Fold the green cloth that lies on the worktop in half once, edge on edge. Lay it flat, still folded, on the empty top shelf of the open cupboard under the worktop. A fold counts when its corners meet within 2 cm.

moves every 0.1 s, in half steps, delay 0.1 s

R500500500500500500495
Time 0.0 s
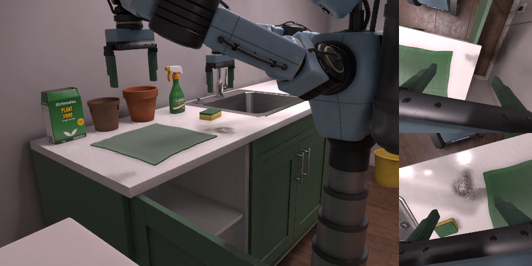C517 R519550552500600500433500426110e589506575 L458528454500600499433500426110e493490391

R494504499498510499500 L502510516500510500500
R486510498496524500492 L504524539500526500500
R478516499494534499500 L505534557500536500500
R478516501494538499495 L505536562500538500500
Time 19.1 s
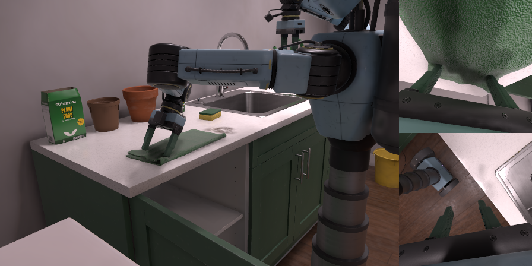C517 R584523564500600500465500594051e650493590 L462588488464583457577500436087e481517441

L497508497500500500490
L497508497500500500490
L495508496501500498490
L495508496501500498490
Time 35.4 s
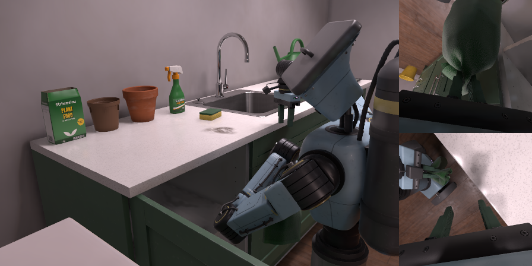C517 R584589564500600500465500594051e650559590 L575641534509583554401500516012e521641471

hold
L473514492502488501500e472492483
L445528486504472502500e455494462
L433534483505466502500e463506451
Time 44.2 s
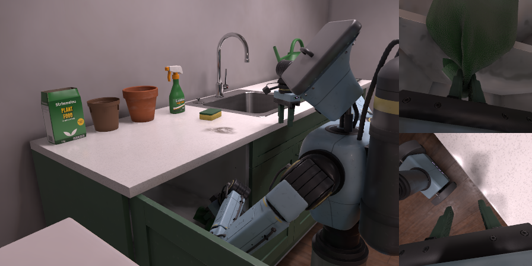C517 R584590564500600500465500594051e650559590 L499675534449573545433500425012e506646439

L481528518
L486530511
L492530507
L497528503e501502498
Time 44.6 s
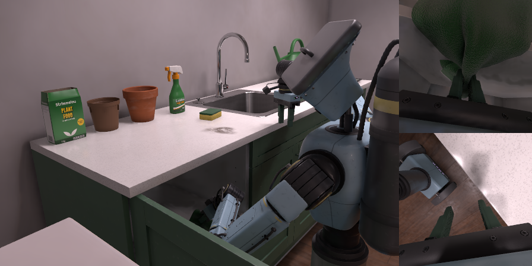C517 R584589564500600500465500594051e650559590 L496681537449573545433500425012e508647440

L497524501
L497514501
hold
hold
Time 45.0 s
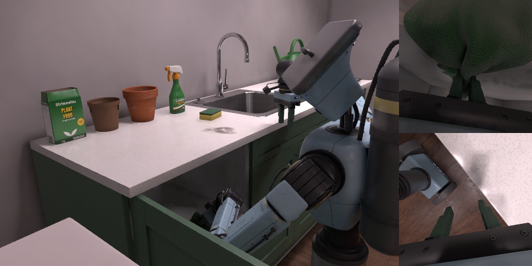C517 R584589564500600500465500594051e650559590 L496684537449573546433500425012e508647440

hold
hold
hold
hold
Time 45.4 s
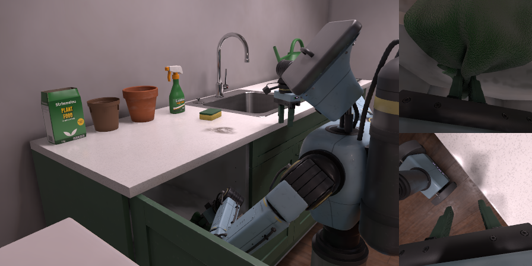C517 R584589564500600500465500594051e650559590 L496684537449573546433500425012e508647440

hold
hold
hold
hold
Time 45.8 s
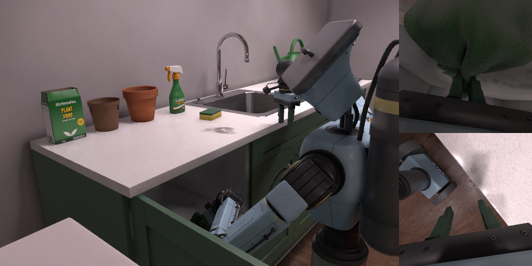C517 R584589564500600500465500594051e650559590 L496684537449573546433500425012e508647440

hold
hold
hold
hold
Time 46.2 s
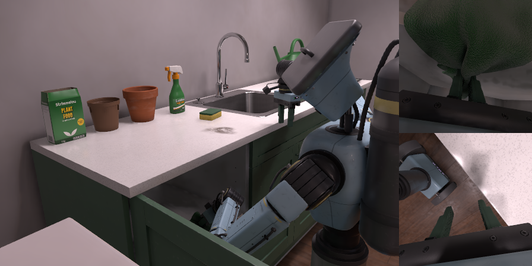C517 R584589564500600500465500594051e650559590 L496684537449573546433500425012e508647440

hold
L498506499500500500514
L497504501500500500529
L495504502498500499500
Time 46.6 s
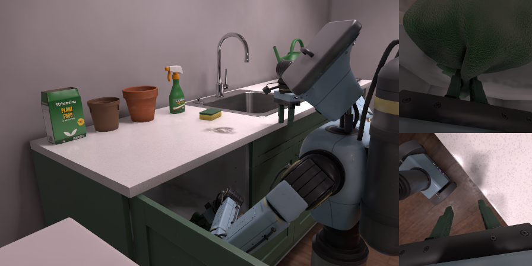C517 R584589564500600500465500594051e650559590 L496684537449572546433500426031e507647440

L496502505498500499525
L496502505
L496502505500500500515
L493502506
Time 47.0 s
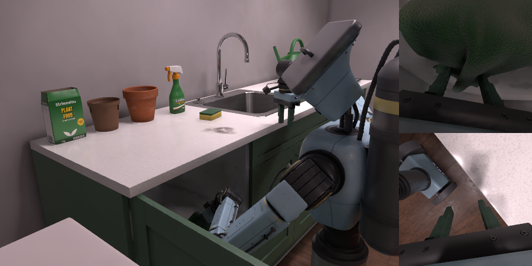C517 R584589564500600500465500594051e650559590 L495684538449573546433500426069e507646440

L493502506500500500515
L493502506
L493502506
L493502506
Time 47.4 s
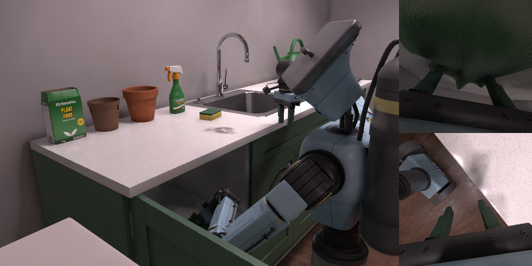C517 R584589564500600500465500594051e650559590 L493684539449573546433500426084e507646441

L493502506
hold
L497502503
hold
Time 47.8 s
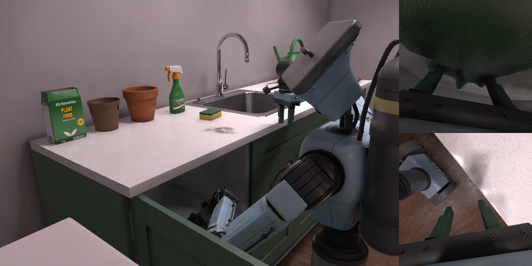C517 R584589564500600500465500594051e650559590 L492684540449573546433500426084e507646442

hold
hold
hold
L500502500
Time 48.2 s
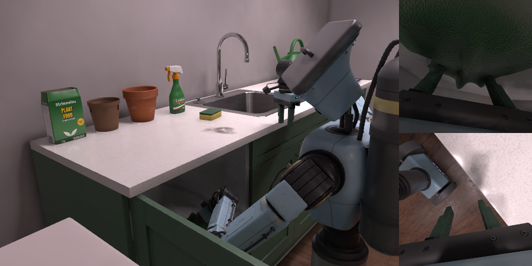C517 R584589564500600500465500594051e650559590 L492684540449573546433500426084e507646442

hold
hold
hold
hold
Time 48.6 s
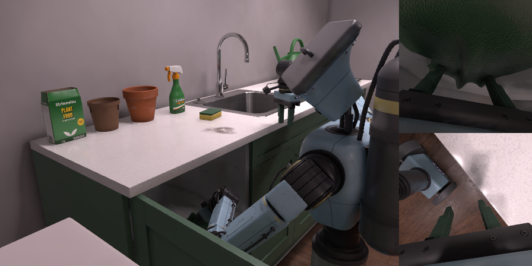C517 R584589564500600500465500594051e650559590 L492684540449573546433500426084e507646442

hold
hold
hold
hold
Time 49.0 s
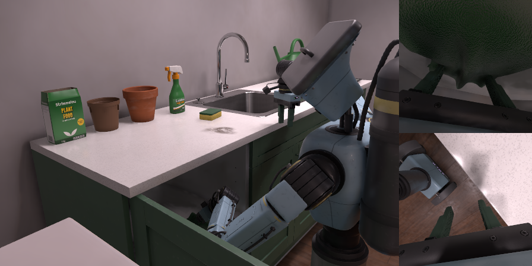C517 R584589564500600500465500594051e650559590 L492684540449573546433500426084e507646442

hold
hold
hold
hold
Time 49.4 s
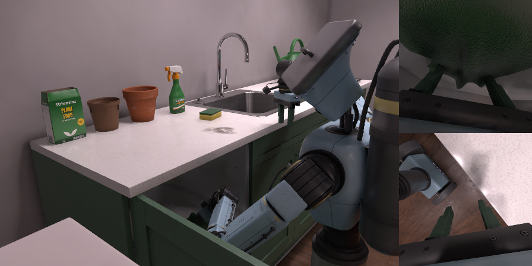C517 R584589564500600500465500594051e650559590 L492684540449573546433500426084e507646442

hold
hold
L499502502498500499508
L496502505498500499516
L492502507
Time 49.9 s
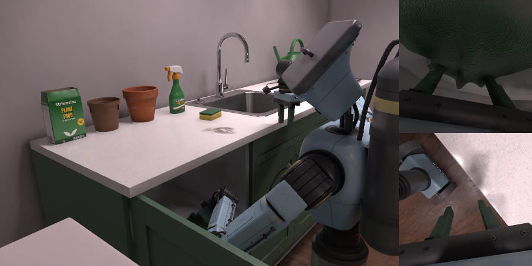C517 R584589564500600500465500594051e650559590 L492684540449573546433500426091e507646443

L492502507500500500504
L489502510
L482502516
L467502529
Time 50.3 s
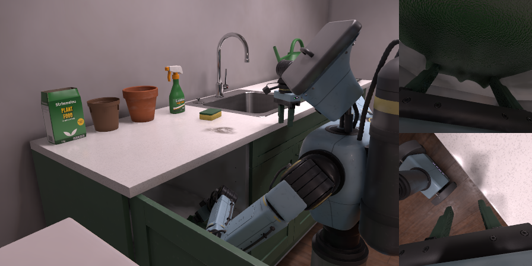C517 R584589564500600500465500594051e650559590 L490684542449573546433500426102e507645444

L455502541
L449502545
L449500545e494474543
L449500545
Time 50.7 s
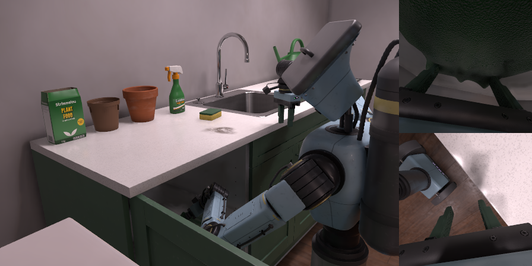C517 R584589564500600500465500594051e650559590 L481684551449573545433500425102e506641453

L448500547
L449500545
L454500543
L466500533
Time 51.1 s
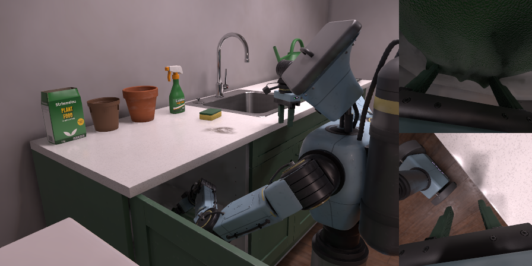C517 R584589564500600500465500594051e650559590 L470684560449573545433500426102e507635464

L478500521
L489500510
hold
hold
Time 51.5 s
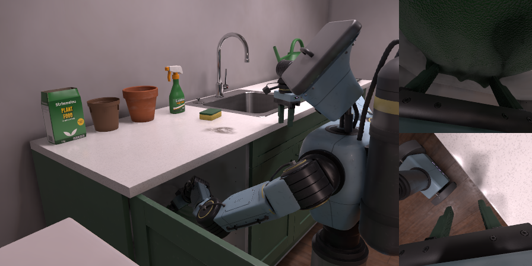C517 R584589564500600500465500594051e650559590 L466684564449573545433500426102e508633467

hold
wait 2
L500478500
L504460495500500500490
L530466472500500500490
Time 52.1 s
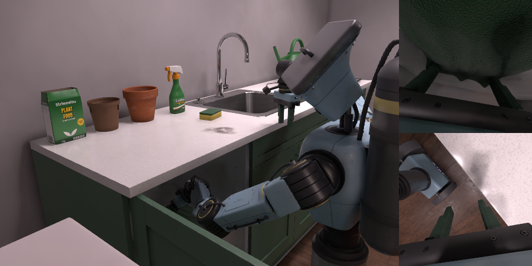C517 R584590564500600500465500594051e650559590 L466681564449573546433500426102e507632466

L553494451500500500491e484526442
L541520462
L515536487
L503532499
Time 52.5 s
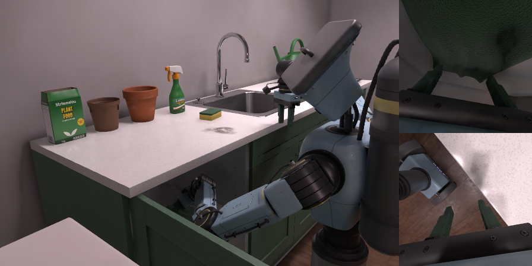C517 R584589564500600500465500594051e650559590 L473681557449573546433500426088e506637458

L497518501500500500507
L490506508
L478502519500500500504
L463500534
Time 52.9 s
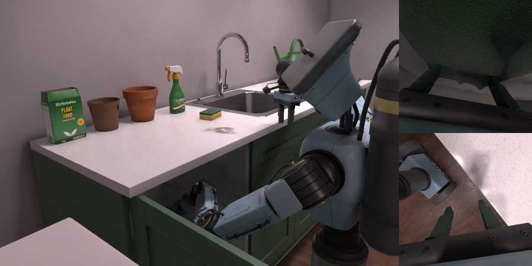C517 R584589564500600500465500594051e650559590 L472684558449573546433500426098e507637461

L451500546500500500504
L444500552
L445498550
L460498535
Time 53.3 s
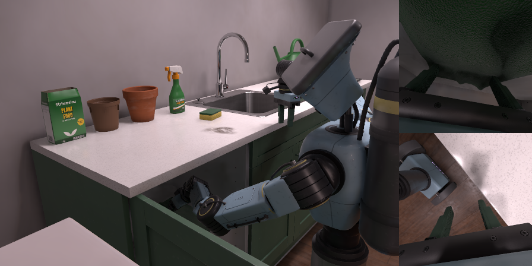C517 R584589564500600500465500594051e650559590 L461684568449573546433500426102e511628475

L480500520
L492500507
hold
hold
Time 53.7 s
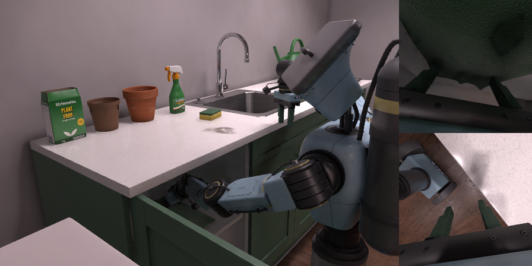C517 R584589564500600500465500594051e650559590 L457684572449573546433500426102e514624481

L504482495
L509464491500500500508
L521458479
L536462468e462524439
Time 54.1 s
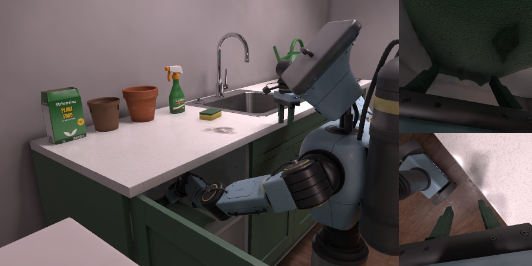C517 R584589564500600500465500594051e650559590 L459679571449573546433500426110e509627474

L551474455
L560484444
L568492436
L574496432
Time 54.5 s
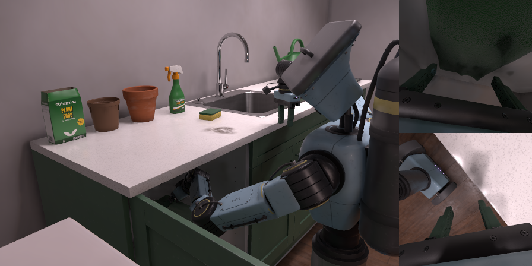C517 R584590564500600500465500594051e650560590 L470673560449573546433500426110e503634459

L577500431
L577502431e498526442
L575500431
L575500431498500499500
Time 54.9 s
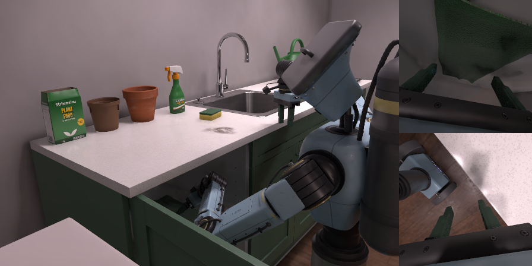C517 R584589564500600500465500594051e650559590 L486672546449572546433500426110e503640446

L577500431
L577500431
L577500431498500499500e511518461
L575498431e511516466
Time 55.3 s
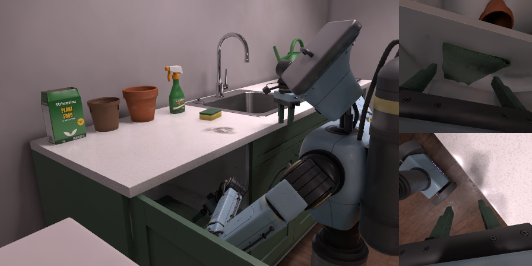C517 R584590564500600500465500594051e650559590 L503672531449573546433500426110e505645436

L576498433499500497500e517520468
L572500436e519520473
L547500460498500499500e513512486
hold
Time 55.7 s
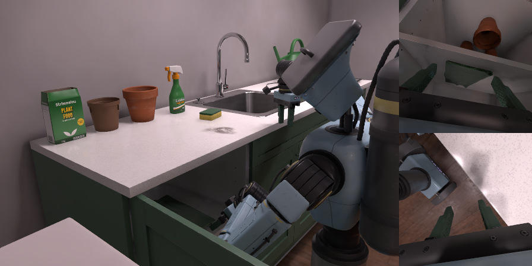C517 R584590564500600500465500594051e650560590 L518671517450574546433501426110e508649430

hold
hold
hold
hold
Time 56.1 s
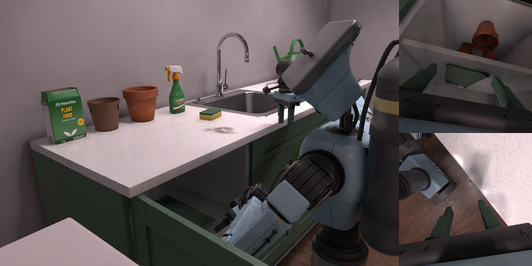C517 R584589564500600500465500594051e650559590 L519671517450574545433500426110e508649431

hold
hold
hold
hold
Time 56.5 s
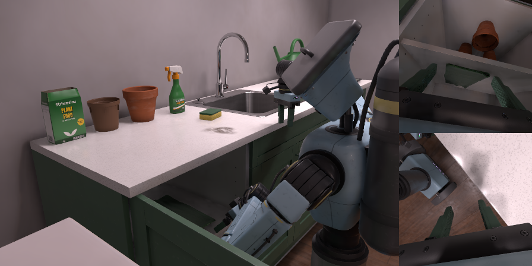C517 R584590564500600500465500594051e650559590 L519671517450574545433500426110e508649431

hold
hold
hold
hold
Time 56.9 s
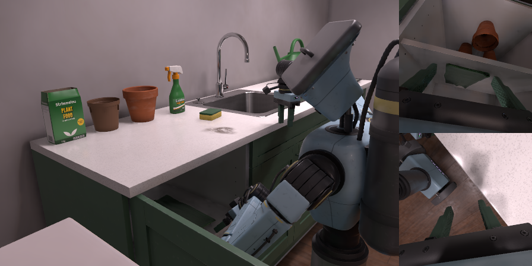C517 R584590564500600500465500594051e650559590 L519671517450574545433500426110e508649431

done
